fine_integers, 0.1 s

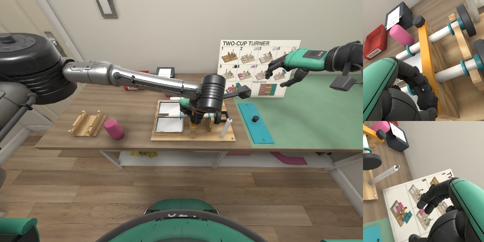R 521 -353 243, 41 -6 -91, 68 69 26, 41, tips 15 19 124, 24 75 126, 6 75 126, -10 40 66, -22 39 60. L 422 -52 138, -2 0 -100, -97 -25 2, 24, tips 17 -27 124, 24 -66 126, 7 -67 125, -10 -40 66, -21 -39 59. Base. Head 0 46. Camera 122 -1 497, 62 0 -78, 0 -100 0
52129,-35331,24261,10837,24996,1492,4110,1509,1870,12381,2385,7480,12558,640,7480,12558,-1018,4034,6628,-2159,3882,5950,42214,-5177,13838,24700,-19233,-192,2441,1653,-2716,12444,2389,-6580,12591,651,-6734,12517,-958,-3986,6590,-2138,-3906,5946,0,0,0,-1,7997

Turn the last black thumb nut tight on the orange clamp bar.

52147,-35260,24290,10833,24994,1481,4101,1526,1878,12383,2409,7417,12479,643,7482,12575,-1021,4038,6625,-2133,3879,5958,42231,-5090,13804,19183,-24694,-149,838,1627,-4170,11984,2302,-5651,12304,550,-6075,12257,-958,-3985,6316,-2034,-3888,5676,-3,-8,0,4,7992
